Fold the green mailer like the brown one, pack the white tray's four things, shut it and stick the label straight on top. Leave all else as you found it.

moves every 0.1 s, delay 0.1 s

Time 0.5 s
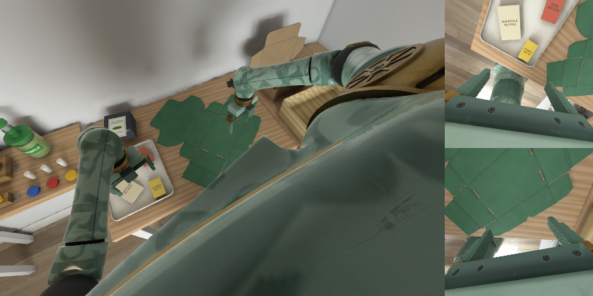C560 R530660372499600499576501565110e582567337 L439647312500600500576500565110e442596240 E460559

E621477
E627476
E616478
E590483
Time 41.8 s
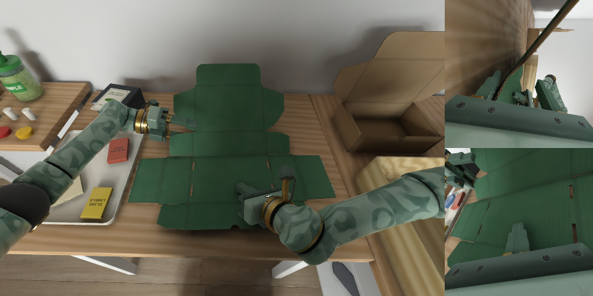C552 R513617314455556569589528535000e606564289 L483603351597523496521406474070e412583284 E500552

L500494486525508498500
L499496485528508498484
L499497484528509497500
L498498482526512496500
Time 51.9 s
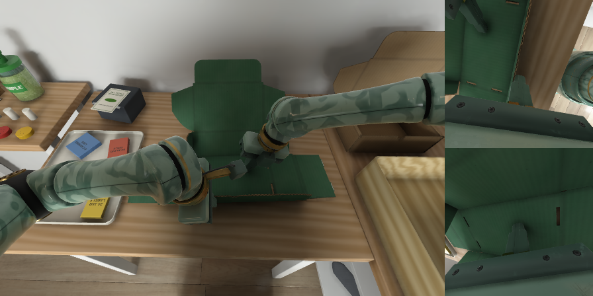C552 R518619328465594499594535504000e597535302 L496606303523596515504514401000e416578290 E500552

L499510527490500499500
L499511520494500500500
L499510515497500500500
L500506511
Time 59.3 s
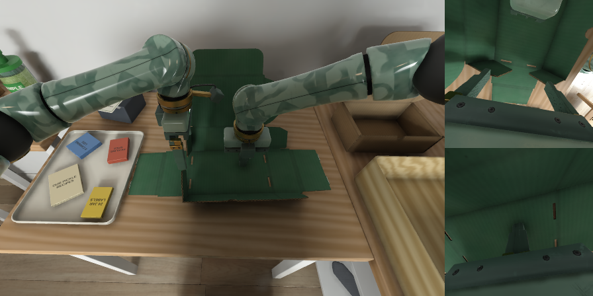C552 R517619333499600500600501503000e575528309 L478596328500600491503491400110e415553302 E500552

L499511492503501500500
L499512497505501500500
L499510500503501500500
hold
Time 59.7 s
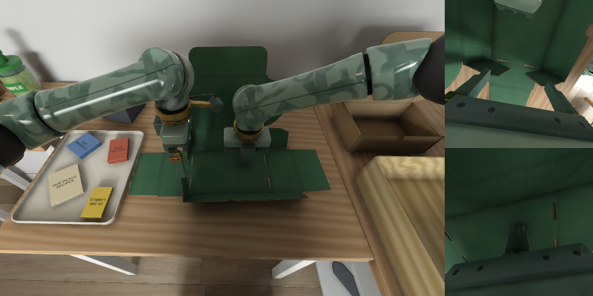C552 R517619334499600500600501503000e575528309 L478598326500600498502498400109e412554301 E500552

L500508501499500500500
hold
hold
L500509502
L500510503499500500484
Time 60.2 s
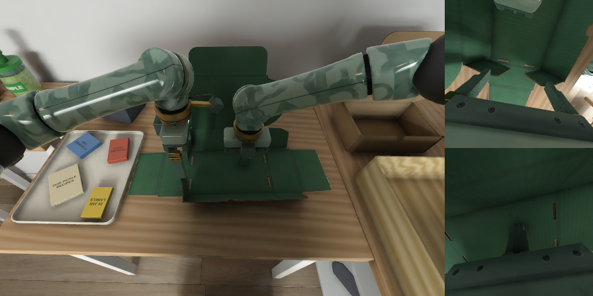C552 R517619334499600500600501503000e575528309 L478598326500600498502498400109e413554301 E500552

L500511504498500500500
L500512504498500500479
L499513504
L500512504498500500485
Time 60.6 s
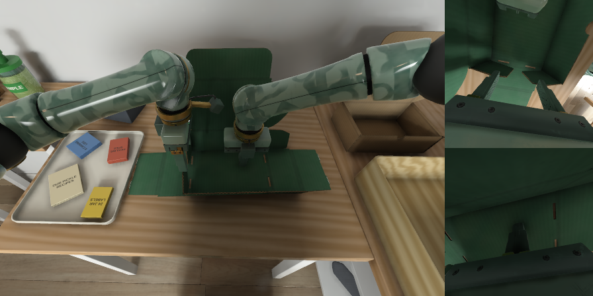C552 R517619334499600500600501503000e575528309 L478599327500600497502497400075e413555301 E500552

L500514504
L500514505500499500487
L499516505502499501500
L499515504502499501488
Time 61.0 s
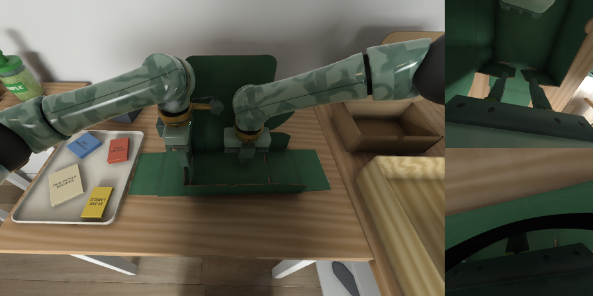C552 R517619334499600500600501503000e575528309 L479601328500600499503499400044e413557301 E500552

L499515504501500500500
hold
L499511503
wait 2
R505507501 L499512504500500501500
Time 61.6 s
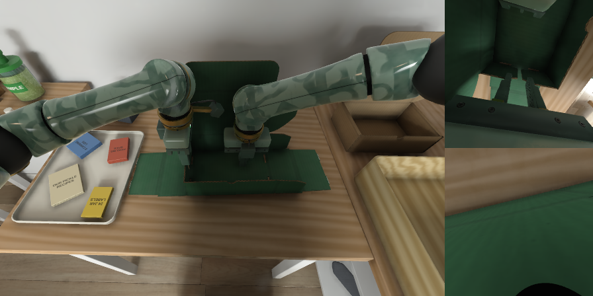C552 R517619334499600500600501503000e575528309 L479602329500600501503501400029e413558300 E500552

R509501498 L499513504501500501500
R519490495500501503500 L499514504502500500500
R527480494499501508500 L499514503502500500500
R537485498498500517500 L499514503
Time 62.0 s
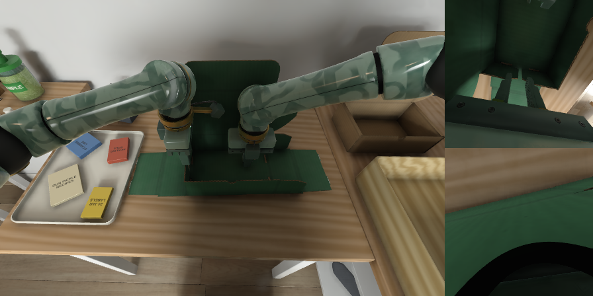C552 R522615332496600500600504502000e586525306 L479602328501600504503504400028e413558299 E500552

R545496503496501525500
R550502505495501529500
R550503506496501529500
R547503509496502529500
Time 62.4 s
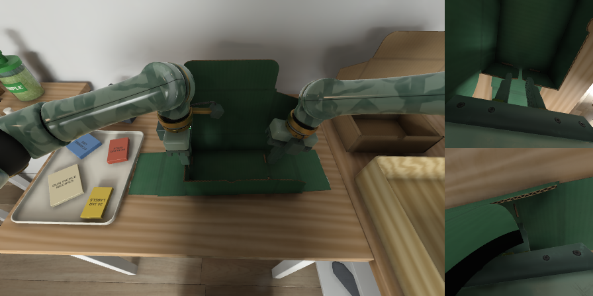C552 R541613332460592495592540500000e616537289 L478602329500600504503504400028e412558299 E500552

R543502513496502528500
R530502525498501518500
R516502536499500508500
R502502541e475518522 L498515502
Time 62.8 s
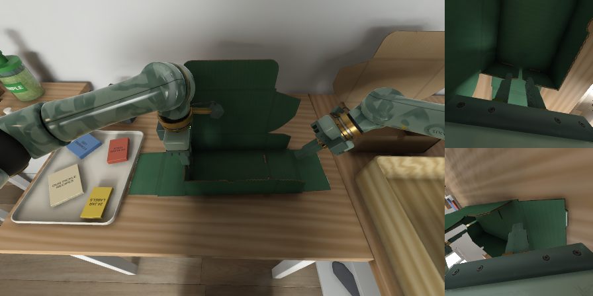C552 R556613340432573493574568496000e619547284 L478602329500600505503505400028e412558299 E500552

R492502538500500502500e471522522
R480503522500500506500e478523513 L498514502499500501500e502512496
R470503503500500508500e490524501 Le502512496
R473505483502500506500e508522484
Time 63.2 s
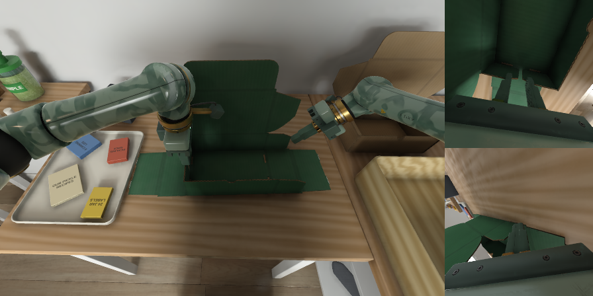C552 R552613351427568492568573496000e611557289 L479602329500600505503505400028e413559299 E500552

R481506470507500502500e523512472
R480505467515500497500e528502470
R472504471521500493500
R466503483524501492500
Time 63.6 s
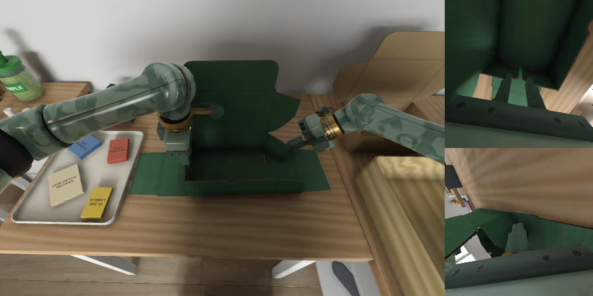C552 R542615339427568503568573507000e621559278 L478602329500600505503505400028e413559299 E500552

R463501494524502492500
R461500505524502494500
R462499514523500497500
R471500517516500500500
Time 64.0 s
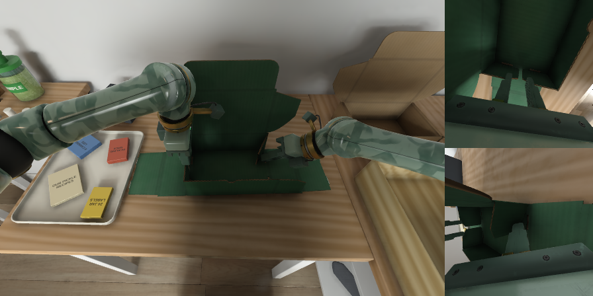C552 R527615337435569530576559529000e619561279 L479602329500600505503505400028e413559299 E500552

R483501516509500500500
hold
R500502503500500500500
R509502494494501500500
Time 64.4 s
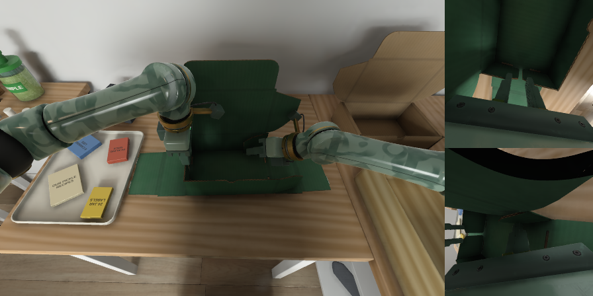C552 R521614341434565538575555536000e616564281 L479602329500600505503505400028e413559299 E500552

R520502487488500500500
R531503487481499501500
R538503493476499504500
R533501498479498506500
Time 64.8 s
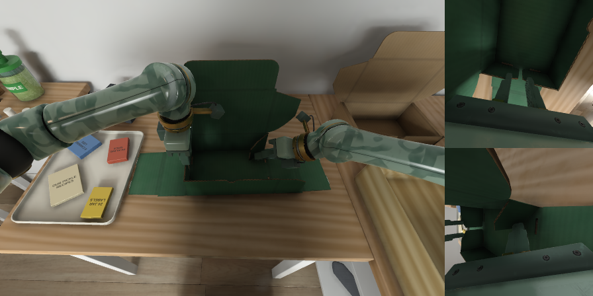C552 R530615336434571524575562524000e622558277 L479602329500600505503505400028e413559299 E500552

R523499502485498506500
R512500503491498504500
R504500503496499502500
hold
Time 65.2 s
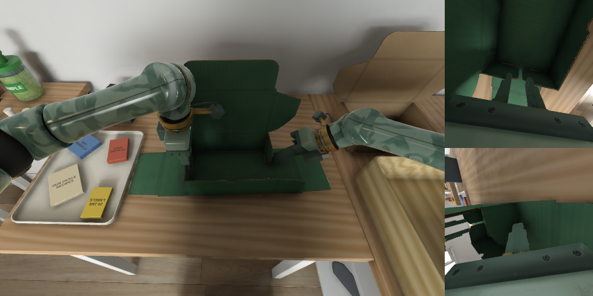C552 R539614336428569509569571514000e622558276 L479602329500600505503505400028e413559299 E500552

hold
hold
hold
R499502502
R499503503
